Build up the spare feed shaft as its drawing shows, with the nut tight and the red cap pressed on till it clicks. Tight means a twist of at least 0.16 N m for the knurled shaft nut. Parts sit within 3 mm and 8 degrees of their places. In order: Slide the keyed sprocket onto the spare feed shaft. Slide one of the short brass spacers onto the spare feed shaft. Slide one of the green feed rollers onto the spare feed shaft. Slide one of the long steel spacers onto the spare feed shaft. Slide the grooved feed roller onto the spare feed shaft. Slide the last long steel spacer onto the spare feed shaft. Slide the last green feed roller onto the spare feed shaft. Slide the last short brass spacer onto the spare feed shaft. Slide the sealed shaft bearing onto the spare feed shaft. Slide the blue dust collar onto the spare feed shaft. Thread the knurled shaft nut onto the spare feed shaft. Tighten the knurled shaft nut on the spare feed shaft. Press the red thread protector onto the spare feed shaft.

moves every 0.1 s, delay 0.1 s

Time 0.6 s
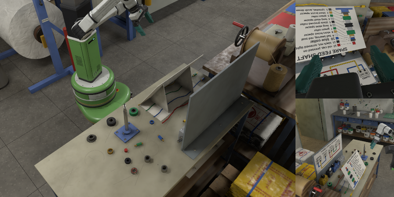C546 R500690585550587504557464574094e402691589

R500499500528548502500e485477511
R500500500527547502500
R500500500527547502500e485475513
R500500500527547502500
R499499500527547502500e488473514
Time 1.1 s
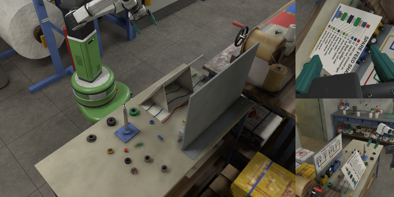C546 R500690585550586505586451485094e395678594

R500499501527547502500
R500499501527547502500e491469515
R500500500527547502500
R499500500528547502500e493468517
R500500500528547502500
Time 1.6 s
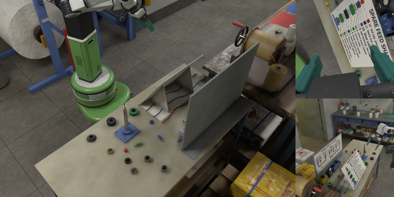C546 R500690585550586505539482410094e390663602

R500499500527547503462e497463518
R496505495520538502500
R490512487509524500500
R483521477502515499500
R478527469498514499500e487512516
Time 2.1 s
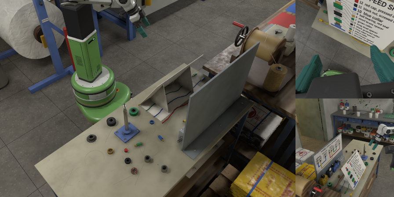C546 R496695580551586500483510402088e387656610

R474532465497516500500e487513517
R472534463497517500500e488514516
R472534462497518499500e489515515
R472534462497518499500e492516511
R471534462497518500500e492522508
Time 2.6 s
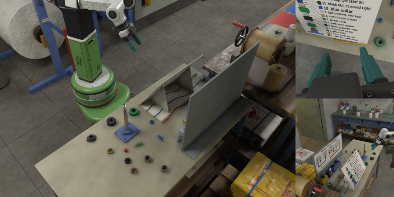C546 R482712561549585482455507411056e381663618

R471534462497519500500e494525505
R471534462497519500500e496525503
R471535462497518500500
R471535462497518500500
R471534462497518500500
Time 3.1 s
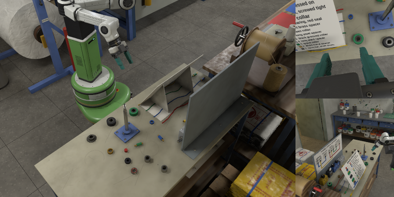C546 R468730541541584464429504430056e379677619

R471534462496518500500
R470534462496518500500e503535499
R471534462496518500500
R471534462497518500500
R471535463497518500500
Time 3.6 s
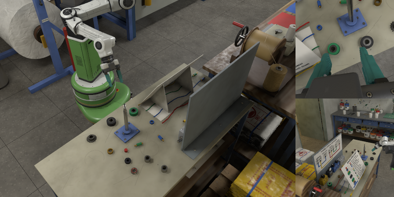C546 R453748522527581449410502456056e381696617

R470534463496518501500
R470534463496518501500e515535492
R470534463496518500500e517532490
R469534463496518500500
R470534463496517501500
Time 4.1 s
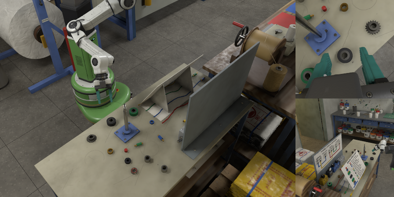C546 R437766503509578438401501486056e389713613

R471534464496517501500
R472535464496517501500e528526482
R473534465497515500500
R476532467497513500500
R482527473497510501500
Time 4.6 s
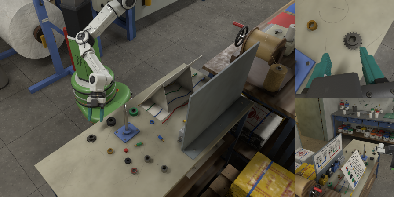C546 R423784485492575434401501513056e403725604

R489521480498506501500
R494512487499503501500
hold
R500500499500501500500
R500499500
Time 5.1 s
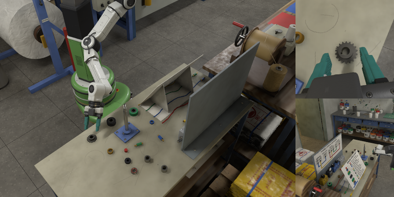C546 R420790479487574434402500519056e410728599

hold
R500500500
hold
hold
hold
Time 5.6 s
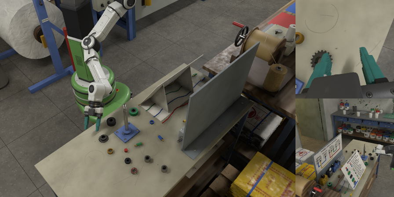C546 R420790479487574434402500519056e410728599

hold
R513500500500497500500
R527500499500495500500e503499497
R540500499500493500500e506500495
R542499500500492500500e507500494
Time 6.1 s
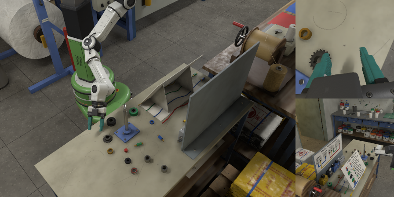C546 R429790478491574433401500513056e411728598

R537500501500493500500e507501495
R527500500500495500500
R515500499500497500500
hold
R500499500
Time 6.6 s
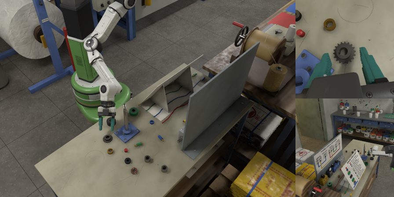C546 R441790479496574433400500505056e414728596

hold
hold
R502500503
R505500505
R504501504
hold
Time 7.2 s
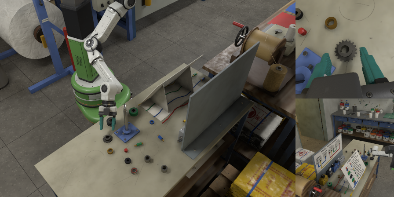C546 R443790480496574433400500505056e414729597

hold
hold
R500506495
R500512489
R500517485
R499517484
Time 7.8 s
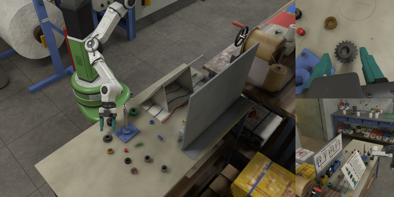C546 R443793477497574433400500505056e418730594

R499515486
R500511490500500500460
R500506495500501500460
R500503498500501500460
hold
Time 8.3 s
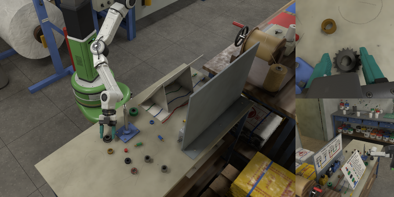C546 R442799472496574433400500506055e425730590

R500500500500499500460
R500499500500499500460
hold
hold
hold
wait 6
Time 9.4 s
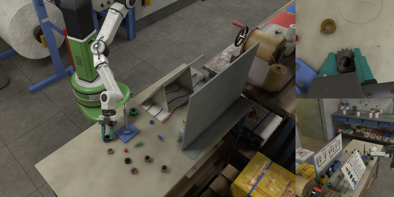C546 R442800471496574433400500505035e425730590

R500489501
R500479502e485491502
R499468504500499500500e478486503
R499464507500497500500e474484506
R499466513500493500500e470485512
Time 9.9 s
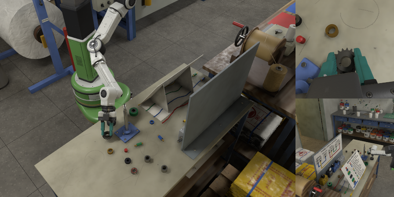C546 R442788473498574433400500504035e417725591

R499472518500490500500e468486516
R499479518500491500500e473488515
R500485513500493500500
R500492507500496500500
hold
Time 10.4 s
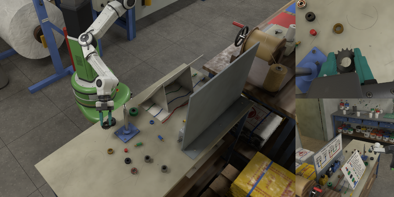C546 R442779480506574433400500491035e406720597

hold
hold
hold
B499498501
B498495502
B497493503
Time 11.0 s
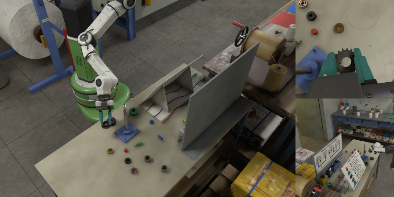C546 R442779480506574433400500490035e405720596

B496490504
B495488505
B494486505
B493483506
B492480508
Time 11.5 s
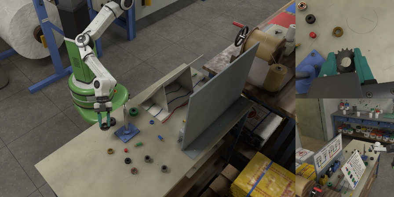C546 R440779476508574433401500488035e401720592

B491478509
B491477509
B490474510
B489472511
B488470512
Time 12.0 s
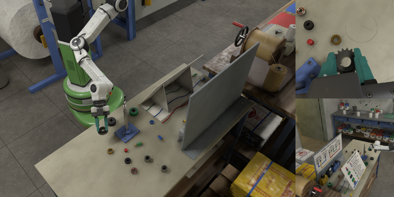C546 R438779467510574433401500485035e394720582

B487468513
R500500500 B486466514
B486465514
B485463514
B484461515
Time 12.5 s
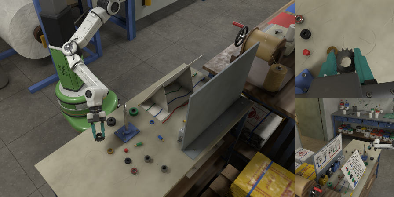C546 R435779457514574434402500480035e385720569

B484460516
B484459516
B483458517
B483456517
B483455518
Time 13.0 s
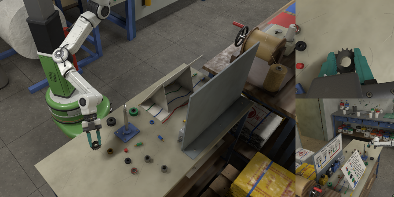C546 R432779443518574435404500473035e375720552

B482455518
B481455518
B482454518
B482453518
B481453519
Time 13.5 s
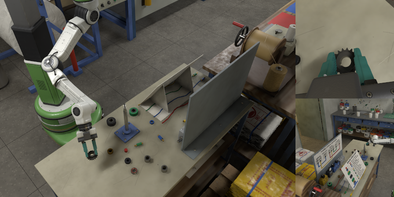C546 R430779428522574436406500467035e366720532

B481453519
B481453518
B482453518
B482453519
B481453519
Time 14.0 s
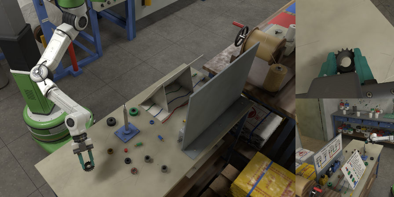C546 R428779412527574438408500460035e357720512

B481454518
B482455518
B483456517
B483457517
B483458517
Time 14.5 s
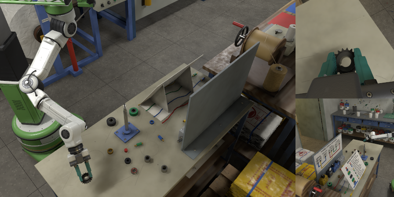C546 R428779397531574440411500454035e351720492

B484459516
B484460516
B485461515
B485463514
B486465514
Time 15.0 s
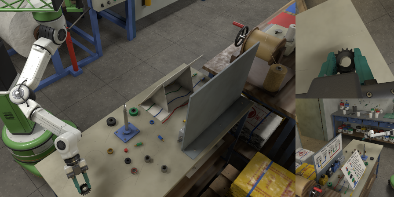C546 R429779384534574442414500449035e346720474

B487467514
B487468512
B488470511
B489472511
B490475511
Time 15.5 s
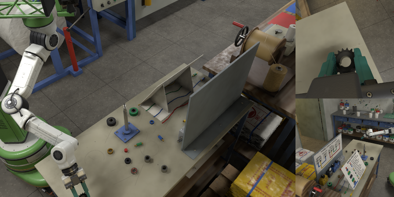C546 R430779373537574444417500445035e343720460

B491477509
B491479508
B492481508
B493483507
B494486505
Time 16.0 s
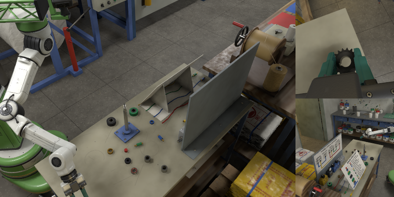C546 R431779367539574445418500442035e341720450

B495488504
B496491504
B498493503
B499495502
hold
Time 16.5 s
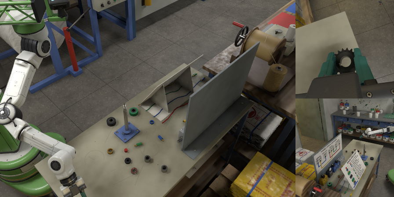C546 R432779364540574445419500441035e341720446

hold
hold
hold
hold
R504494516500496500500
R509489532500491500500
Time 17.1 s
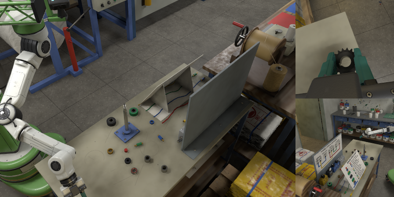C546 R432779364540574445419500441035e340720446

R514483544500487500500e480493502
R518480548500485500500e481488500
R520477552500483500500e484484498
R520477554501482500500e487483497
R520476554501482500500e489481496
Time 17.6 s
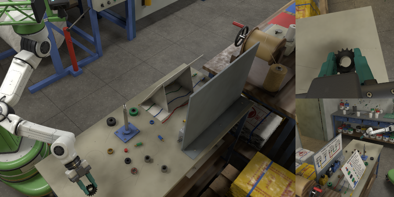C546 R440769388552573457436500423035e331715447

R520477555500481500500e493479494
R520476554500481500500
R519476554500482500500
R520476555500482500500
R519477555500482500500
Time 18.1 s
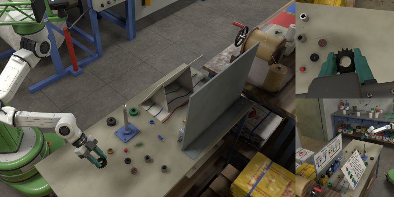C546 R450757416563573475464500407035e329705444

R519476555501482500500e509475490
R519476555501482500500e513472489
R519476555500482500500
R519476555500482500500
R518476554500482500500
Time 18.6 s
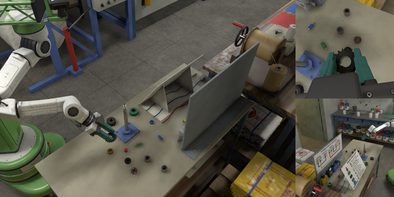C546 R460745444568574496495500400035e336693439

R518476554500482500500
R518477554500482500500e529471491
R517478555500482500500e533471492
R516481553500482500500e534477494
R515485548501484500500e532484496
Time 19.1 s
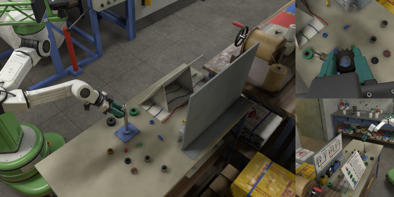C546 R469734472565574517527499404035e351681435

R512495537501488500500
R508503525500492500500
R504504512500496500500
hold
hold
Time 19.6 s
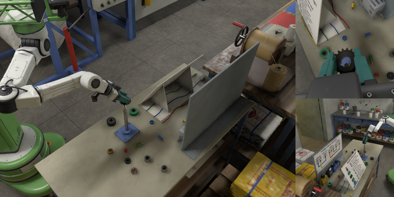C546 R473732486561574528542500409035e359680434

R499499500
hold
R500505501
R501515501
R501523501
R500527501
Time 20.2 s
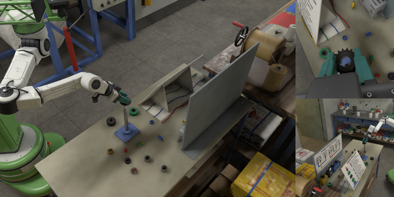C546 R473737487561574528542500409035e360685434

R499527500
R500523500
R500519500
hold
hold
